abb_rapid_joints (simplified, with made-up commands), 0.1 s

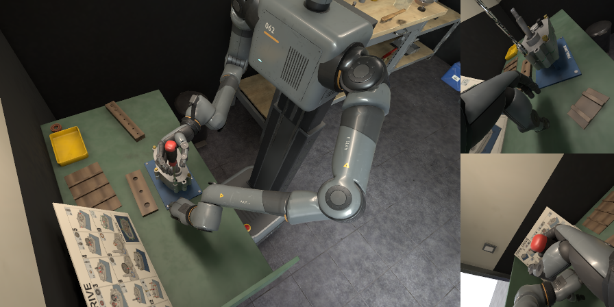R joints -12 15 -39 115 -31 -18 137, 506 14 1138, 44 90 1, 87 -42 -25, 26, tips 17 26 123, 25 68 125, 6 68 125, -14 68 121. L joints 52 46 -86 90 87 -27 -33, 513 70 879, 0 0 -100, -22 97 0, 58, tips 16 -9 124, 27 -84 125, 6 -84 125, -13 -40 67. Torso joints 843. Base. Camera 698 392 1807, -42 -39 -82, -77 62 10
T_ROB_R: MoveAbsJ [-12.3,15.2,-38.8,115.0,-30.9,-17.5,137.5], v10, fine, tool0;
T_ROB_R: g_MoveTo 25.9;
T_ROB_R: Set_thumb [16.7,25.5,123.3];
T_ROB_R: Set_index [25.4,67.9,124.9];
T_ROB_R: Set_middle [5.6,67.9,124.7];
T_ROB_R: Set_ring [-14.5,68.1,121.0];
T_ROB_L: MoveAbsJ [51.5,46.4,-85.6,90.2,86.7,-26.7,-33.2], v10, fine, tool0;
T_ROB_L: g_MoveTo 57.7;
T_ROB_L: Set_thumb [16.5,-9.4,123.5];
T_ROB_L: Set_index [26.9,-83.5,124.9];
T_ROB_L: Set_middle [5.6,-83.6,124.7];
T_ROB_L: Set_ring [-13.1,-40.3,66.9];
Set_torso [843.3];
Set_base [0.0,0.0,0.0];

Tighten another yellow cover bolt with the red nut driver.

T_ROB_R: MoveAbsJ [-10.8,18.0,-39.2,115.6,-28.5,-17.3,137.9], v150, fine, tool0;
T_ROB_R: g_MoveTo 25.8;
T_ROB_R: Set_thumb [16.8,25.4,123.3];
T_ROB_R: Set_index [25.5,68.0,124.8];
T_ROB_R: Set_middle [5.6,67.6,124.8];
T_ROB_R: Set_ring [-14.0,67.9,120.9];
T_ROB_L: MoveAbsJ [51.6,46.4,-85.6,90.2,86.5,-26.6,-33.0], v10, fine, tool0;
T_ROB_L: g_MoveTo 58.2;
T_ROB_L: Set_thumb [16.5,-9.1,123.5];
T_ROB_L: Set_index [27.4,-83.7,124.9];
T_ROB_L: Set_middle [5.6,-83.8,124.7];
T_ROB_L: Set_ring [-13.2,-40.3,67.0];
Set_base [0.1,0.0,0.0];
